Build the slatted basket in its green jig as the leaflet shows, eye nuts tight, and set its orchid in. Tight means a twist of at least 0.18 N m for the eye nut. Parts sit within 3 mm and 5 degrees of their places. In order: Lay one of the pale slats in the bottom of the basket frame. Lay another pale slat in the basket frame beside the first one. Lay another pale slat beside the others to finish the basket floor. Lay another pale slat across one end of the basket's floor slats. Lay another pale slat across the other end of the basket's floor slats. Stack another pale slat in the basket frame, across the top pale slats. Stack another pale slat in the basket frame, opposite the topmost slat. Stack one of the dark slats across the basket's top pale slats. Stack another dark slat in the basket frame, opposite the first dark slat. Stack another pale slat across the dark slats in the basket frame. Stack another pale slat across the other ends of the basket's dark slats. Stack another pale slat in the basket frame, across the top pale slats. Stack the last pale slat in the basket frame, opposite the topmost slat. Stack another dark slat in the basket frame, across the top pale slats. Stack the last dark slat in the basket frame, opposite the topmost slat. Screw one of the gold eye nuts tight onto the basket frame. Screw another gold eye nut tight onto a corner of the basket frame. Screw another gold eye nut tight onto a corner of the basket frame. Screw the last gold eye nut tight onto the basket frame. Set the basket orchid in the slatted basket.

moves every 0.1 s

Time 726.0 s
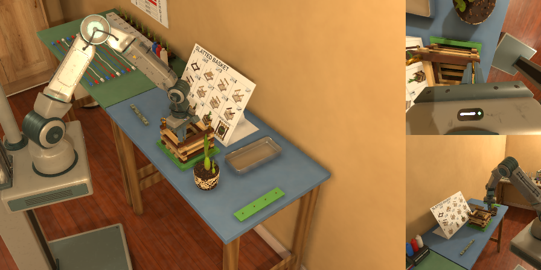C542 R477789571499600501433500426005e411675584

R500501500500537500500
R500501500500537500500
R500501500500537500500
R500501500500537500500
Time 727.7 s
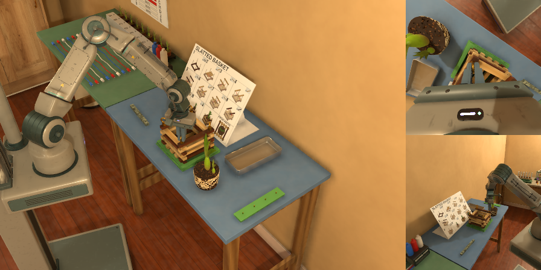C542 R477789571499600501406499534005e408683595

hold
hold
hold
hold
hold
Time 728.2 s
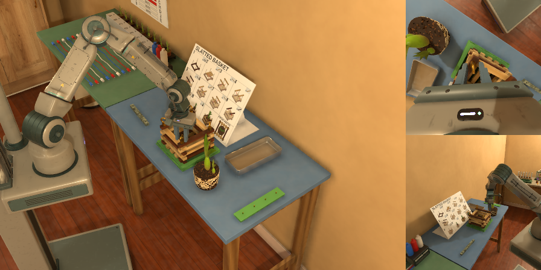C542 R477789571499600501406499534025e408683596

R500489500
R500477499499498500500
R497467494496488501500
R495465488492476502518
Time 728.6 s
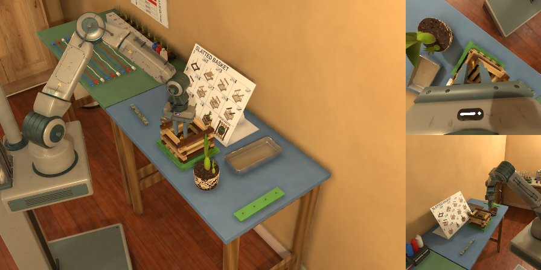C542 R477779570498600497403499524028e405680594

R493472482489468502500
R492481478487464500500e481487498
R493490474486462498500e480487497
R494494473486461497500
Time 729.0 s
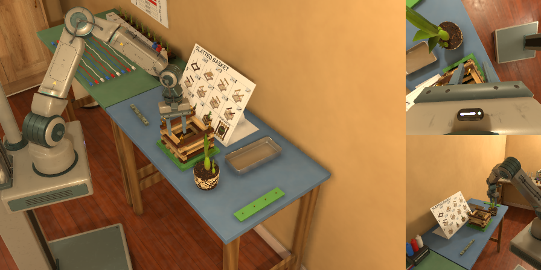C542 R474772561506598481404501473043e397673592

R497497472486462495500
R499500472487462493500
R502503474488462492500
R504504475490462491500
